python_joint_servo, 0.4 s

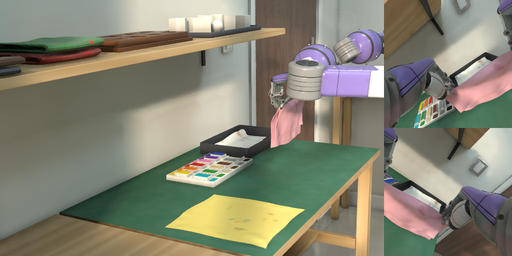R joints 136 49 -96 127 -135 77 -97, 556 -118 186, 29 0 -96, 96 2 29, 0, tips 17 32 124, 23 44 124, 6 43 123, -10 43 56. L joints 127 40 -85 125 42 -89 85, 551 76 185, 29 1 -96, -96 -2 -29, 0, tips 16 -38 123, 24 -47 125, 6 -46 124, -10 -43 56. Torso joints 317. Base. Camera -202 1750 544, 53 -82 -23, -84 -54 -3
right.servo_j([2.373, 0.859, -1.674, 2.211, -2.358, 1.351, -1.695])
right.gripper.move(0.000)
right.move_thumb(0.017, 0.032, 0.124)
right.move_index(0.023, 0.044, 0.124)
right.move_middle(0.006, 0.043, 0.123)
right.move_ring(-0.010, 0.043, 0.056)
left.servo_j([2.212, 0.701, -1.492, 2.185, 0.730, -1.559, 1.477])
left.gripper.move(0.000)
left.move_thumb(0.016, -0.038, 0.123)
left.move_index(0.024, -0.047, 0.125)
left.move_middle(0.006, -0.046, 0.124)
left.move_ring(-0.010, -0.043, 0.056)
torso.move(0.317)
base.move(0.000, 0.000, 0.000)

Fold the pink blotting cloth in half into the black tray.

right.servo_j([2.326, 0.797, -1.716, 2.037, -2.548, 1.218, -1.684])
right.move_thumb(0.021, 0.074, 0.101)
right.move_index(0.015, 0.027, 0.113)
right.move_middle(0.003, 0.027, 0.112)
left.servo_j([2.188, 0.667, -1.548, 2.013, 0.548, -1.405, 1.448])
left.move_thumb(0.021, -0.078, 0.100)
left.move_index(0.016, -0.027, 0.114)
left.move_middle(0.003, -0.027, 0.111)
left.move_ring(-0.010, -0.042, 0.056)
torso.move(0.321)
